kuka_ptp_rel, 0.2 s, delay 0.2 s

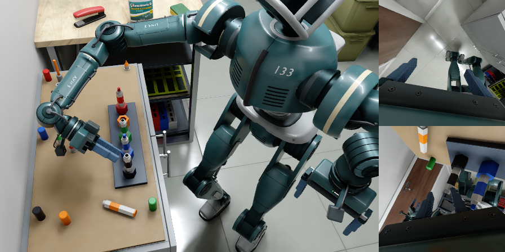R joints 80 44 -96 63 -31 90 33, 481 -194 136, -39 78 -49, -53 -62 -57, 39. L joints -2 110 23 130 -62 92 -135, 298 320 277, 0 0 -100, 0 -100 0, 110. Torso joints 376. Base. Camera 751 322 939, -48 -43 -77, -70 71 4

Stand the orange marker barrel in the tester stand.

R: PTP_REL {A1 0.02, A2 -2.40, A3 1.07, A4 -1.73, A5 -4.43, A6 -0.77, A7 -17.33}
L: PTP_REL {A1 -0.06, A2 0.03, A3 0.01, A4 -0.03, A5 -0.01, A6 -0.04, A7 -0.02}
